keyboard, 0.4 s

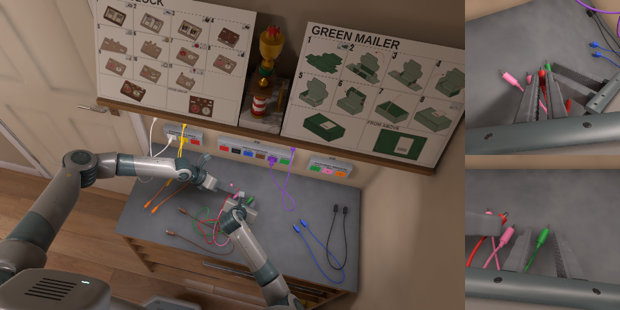R 126 1268 558, 31 71 63, 89 0 -45, 35. L 55 1219 578, 75 66 0, 50 -57 -65, 11. Base. Camera 1285, 4 85 52, 100 -4 0

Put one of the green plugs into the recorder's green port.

R> x35 L> x11
